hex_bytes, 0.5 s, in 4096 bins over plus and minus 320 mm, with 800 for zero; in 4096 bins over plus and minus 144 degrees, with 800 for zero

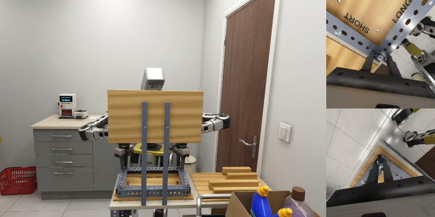R -215 566 1199, 0 100 0, 59 0 81, 15. L 118 566 1225, -1 100 0, -46 0 89, 36. Base. Camera 631, 0 17 98, 100 -3 0

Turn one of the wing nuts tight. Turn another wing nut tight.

800800800800800800FFF8038018007FC7FEA8CFD1800800800
